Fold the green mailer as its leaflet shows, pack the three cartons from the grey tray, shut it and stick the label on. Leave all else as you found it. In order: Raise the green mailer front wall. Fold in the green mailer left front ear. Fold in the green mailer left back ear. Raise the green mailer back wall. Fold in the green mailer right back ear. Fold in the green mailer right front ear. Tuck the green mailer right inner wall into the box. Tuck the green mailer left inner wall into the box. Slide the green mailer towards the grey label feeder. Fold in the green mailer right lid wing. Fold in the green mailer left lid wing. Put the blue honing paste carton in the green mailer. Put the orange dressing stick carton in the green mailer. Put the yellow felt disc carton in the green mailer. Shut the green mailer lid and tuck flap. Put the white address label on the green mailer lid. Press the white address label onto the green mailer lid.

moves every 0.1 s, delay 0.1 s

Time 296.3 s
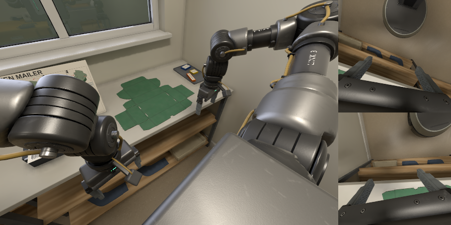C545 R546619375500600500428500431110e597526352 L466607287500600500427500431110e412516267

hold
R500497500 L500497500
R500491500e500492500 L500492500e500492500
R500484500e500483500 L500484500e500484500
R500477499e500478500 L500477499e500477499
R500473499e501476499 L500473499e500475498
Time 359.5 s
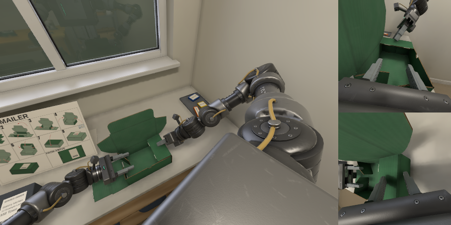C545 R490658350440578518568539562045e583572364 L455658328585520549549507413061e387606239

R496512503510512481500
R498512505509510484500e425497521
R499513505508509486496e413495517
R499514506507508487500e405495509
R500516507507508487490e403500499
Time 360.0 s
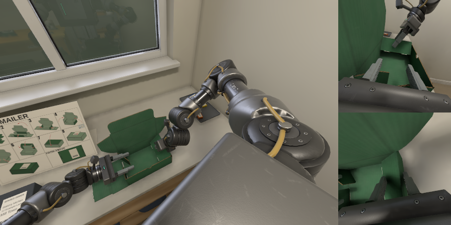C545 R489663350467587538585510552041e545572373 L455658328585520549549507413062e387606239

R500514509506506491485e432503494
R500511508503503496490e475505496
R501510506500501499490e505505501
R503509506499500500490e515504500
R503510506500500500490
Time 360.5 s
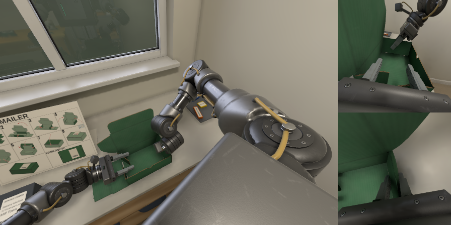C545 R490666352476587544588500548019e531573372 L455658328585520549549507413062e387606239

R504511507500500500490
R503512506
R502514506
R502515505500501498496
R501514505
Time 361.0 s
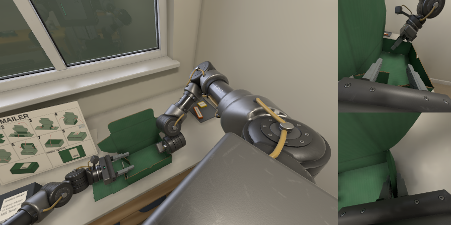C545 R492668353475586544588501548011e536575372 L455658328585520549549507413062e387607239

R501516504499500498500
R501518504
R502519504
R502522504
R501523504
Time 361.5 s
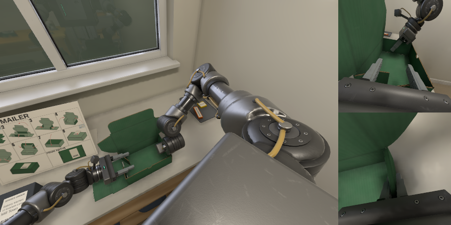C545 R492671354477587543588500547010e538576373 L456658329584520550549507413061e388607240

R501522504501499500496
R500521505502499501508
R499519506505499502510
R499519506505499503503
hold
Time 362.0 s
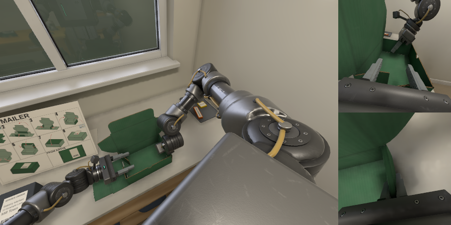C545 R493673353479590539588500547019e539576373 L456658329584520550549507413061e388607240

hold
hold
hold
R499510508
R499504508508500503496
R499501508
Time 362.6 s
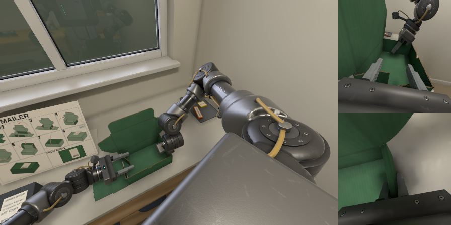C545 R492672352478590538588501548013e539576372 L456658328584520550549507413061e387607239

R499501507
hold
R500503506505500502497
hold
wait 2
R500508506
